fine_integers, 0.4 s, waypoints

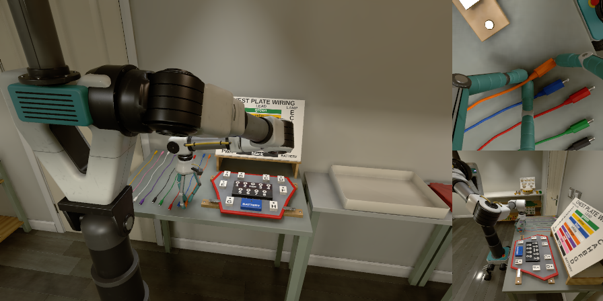R 404 -87 865, -5 0 -100, -47 88 3, 26, tips 0 -7 200, 39 22 200, -6 3 200. Base. Camera -415 -365 1549, 88 12 -46, 14 -99 2
40442,-8707,86513,7586,-29981,-236,2633,0,-688,19967,3885,2248,20025,-600,347,19988,0,0,0

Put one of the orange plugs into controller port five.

40754,-8689,88625,6472,-25570,-1940,2482,0,-642,19999,3860,2141,20013,-609,306,19989,-4,6,0
